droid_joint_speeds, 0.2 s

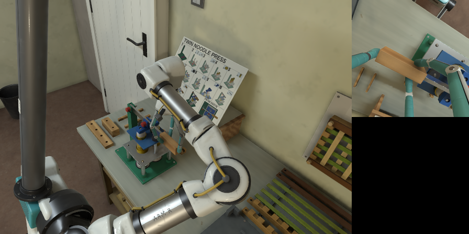R joints 133 26 -79 110 122 -102 -1, 520 -4 247, 0 1 -100, 0 100 1, 56, tips 0 -70 199, 16 6 202, -16 5 202. Torso joints 153. Base. Camera 91 -538 929, 51 58 -64, 77 -63 4

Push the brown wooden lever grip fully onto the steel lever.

[0.00, -0.05, 0.00, -0.02, -0.01, 0.01, 0.02, 0.76, 0.000, 0.028, 0.000, 0.000, 0.000, 0.000, 0.000, 0.000, 0.000, 0.000, 0.000, 0.000, 0.00]
